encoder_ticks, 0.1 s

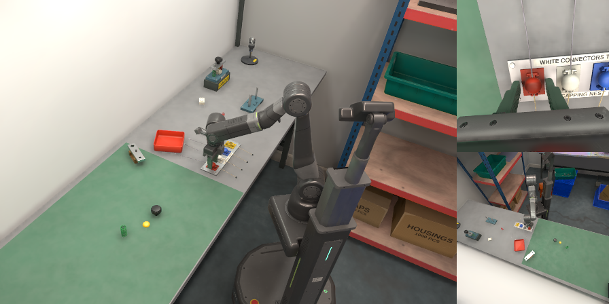R joints -71 26 92 0 62 21, 264 395 31, 0 0 -100, 77 -64 0, 40. Torso joints 397. Base. Camera -987 702 1228, 72 -22 -66, -22 -97 8
1239,2341,3093,2047,2754,2285,40,397,0,0,2048

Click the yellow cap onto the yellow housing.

1239,2336,3089,2047,2763,2286,40,397,0,0,2048
